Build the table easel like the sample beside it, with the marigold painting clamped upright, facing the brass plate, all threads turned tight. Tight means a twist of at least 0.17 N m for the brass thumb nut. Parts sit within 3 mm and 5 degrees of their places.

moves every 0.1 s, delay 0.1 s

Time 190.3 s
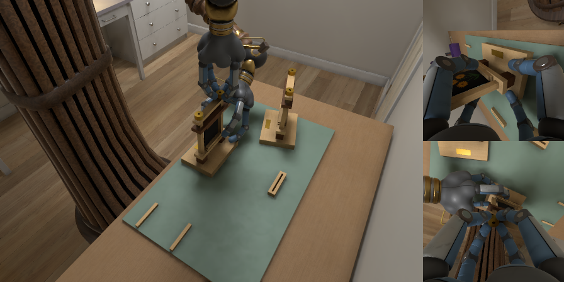C546 R504621418500600500418500443021t500481680i520500681m500522681r479500680e475502330 L503661417455558432463558573089t500554679i554500678m500446679r445500679e466568523

Rt500509494i486499491m500486491r513500492
Rt500511493i484500490m500484490r516500491
R499499500500504500500t500511494i485500491m500485491r515500492
R499499500500513500500m500486492
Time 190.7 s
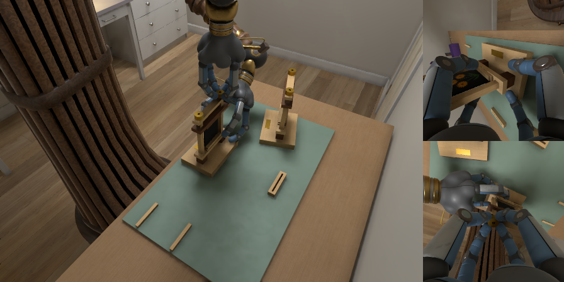C546 R504621418500600500417500444019t500482678i519500679m500520679r480500678e474503330 L503661417455557432463558573089t500554679i554500678m500446679r445500679e466568523

R499500500500525500500t500510495i486500492r514499492 Lr472507501
R499500499500539500500
R499499499500549500500e482525495
R500499499500552499500 Lt500508501
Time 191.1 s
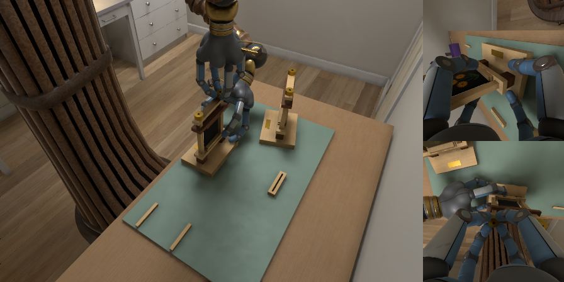C546 R504621418500600500401500487019t500482679i519499679m501520678r481501678e468511328 L503661417455557432463558573089t500554679i554500678m500446679r445500679e466568523

R499500500500553500500
R499500500500553500500
R499499500499553500500i485502492m498486493r513498493
R499499500499553500500 Lr472507502
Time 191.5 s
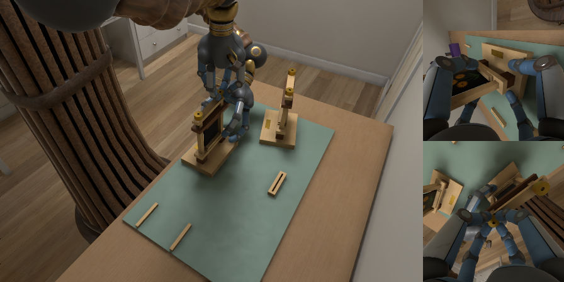C546 R504621417500600500422500563019t500482679i519499679m501520678r481501678e458526328 L503661417455558432463558573089t500554678i554500678m500446679r445500679e466568523

R500500500500553500500e477530508
R500500501500553499500
R499499501499553500500
R499499500499553500500
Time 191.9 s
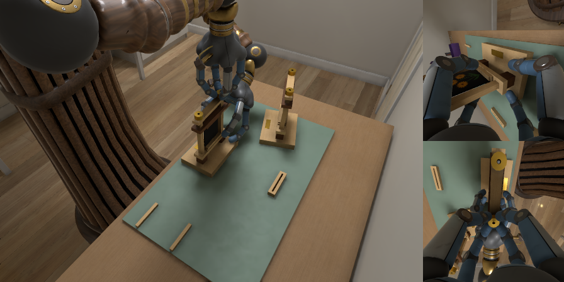C546 R504621418500600500493500600019t500482679i519500679m501520679r481501678e446540332 L503661417455558431463558573089t500554678i554500678m500446679r445500679e466568523

R499500500500553500500
R499500500500553499500
R499499501499552499500e475528524 Lr473507502
R500499501499552500500
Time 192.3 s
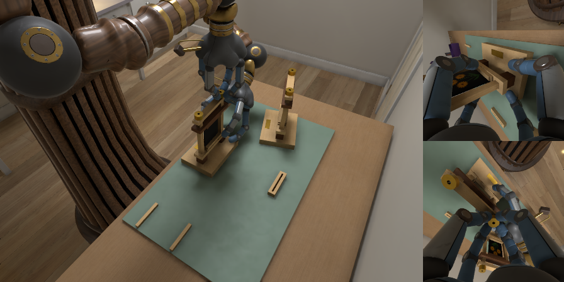C546 R504621417500600501568500573019t500482679i519500679m501520679r481500678e433553341 L503661417455558431463558573089t500554678i554500678m500446679r445500679e466568523

R500500500500553500500
R499500500500553500500e475524532
R499499501499553499500 Lt500507502
R500499501499553499500
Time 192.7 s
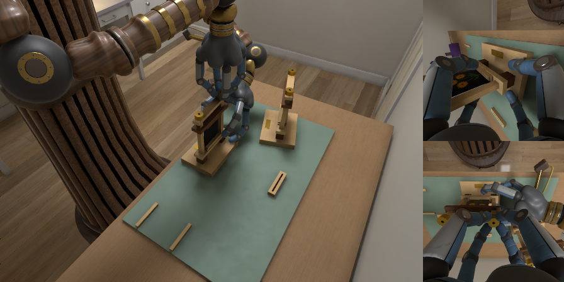C546 R504621417499600501600501501019t500482679i519500679m501520679r481500678e422564356 L503661417455558431463558573089t500554678i554500678m500446679r445500679e466568523

R499499500499553500500e481516535
R499499500499553500500
R500499500499553499500e486509530
R499499500499552499500 Lt500508502r473508502
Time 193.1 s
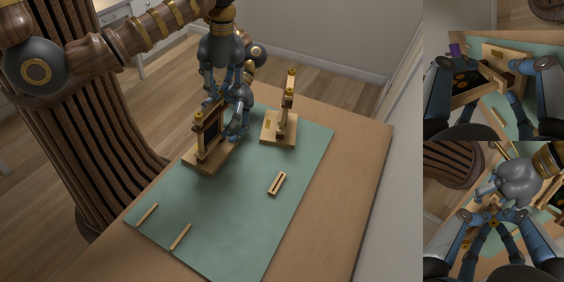C546 R504621417499600500569501427019t500482679i519500679m500520679r481500678e414570371 L503661417455557432463558573089t500554679i554500678m500446679r445500679e466568523

R500499500499552499500
R499499500500551500500e495504515
R499499500500550500500
R500499500499550499500
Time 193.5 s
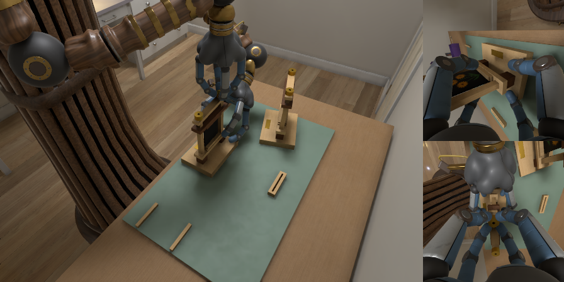C546 R504621417499600500496500400019t500482679i519500679m500520679r481500678e410572379 L503661417455557432464558573088t500554679i554500678m500446679r445500679e466568523

R499499500499546499500t500507497i490501495m498490495r509498496
R499499500500535500500t500502499i498500499m500498499r502500499 Lr474508502
R499499500500522500500t500499500i501500500m500501500r499500500
R500500499500510499500t500499500i501500500m500501500r499500500
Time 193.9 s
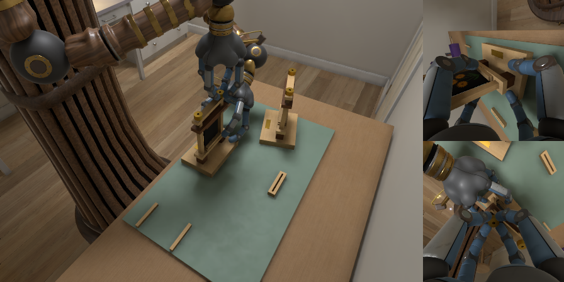C546 R504621418499600500439500420021t500481679i520500679m501521679r480501679e409573382 L503661417455557432464558573088t500554679i554500678m500446679r445500679e466568523

Rt500498499i502500499m500501499r498500499
R499499499500500500500t500497499i502500499m500502499r498500499
Rt500495500i505500500m499505500r495499500 Lt500508501
Rm499503500r496499500
